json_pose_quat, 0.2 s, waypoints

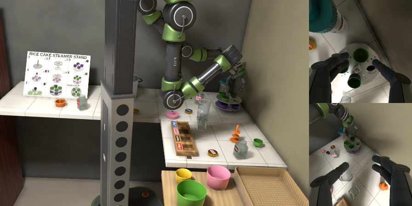R 471 -117 1245, 65 39 -65, 51 -86 0, 54, tips 0 -36 145, 12 36 147, -12 35 146. L 748 137 1043, 5 7 -100, 57 -82 -3, 55, tips 0 36 145, 12 -35 147, -12 -35 147. Base. Camera -481 -1343 1708, 36 84 -41, 93 -37 8
{"right": {"position": [0.471, -0.117, 1.245], "rotation": [0.111, -0.875, -0.241, -0.404], "gripper": 0.054, "thumb": [0.000, -0.036, 0.145], "index": [0.012, 0.036, 0.147], "middle": [-0.012, 0.035, 0.146]}, "left": {"position": [0.748, 0.137, 1.043], "rotation": [0.027, -0.953, -0.299, -0.034], "gripper": 0.055, "thumb": [0.000, 0.036, 0.145], "index": [0.012, -0.035, 0.147], "middle": [-0.012, -0.035, 0.147]}, "base": [0.000, 0.000, 0.000]}

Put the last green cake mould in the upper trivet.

{"right": {"position": [0.516, -0.212, 1.151], "rotation": [0.063, -0.916, -0.172, -0.356], "gripper": 0.060, "thumb": [0.000, -0.039, 0.145], "index": [0.012, 0.039, 0.147], "middle": [-0.012, 0.038, 0.146]}, "left": {"position": [0.643, 0.170, 1.125], "rotation": [0.032, -0.973, -0.121, -0.196]}, "base": [0.000, 0.000, -0.001]}
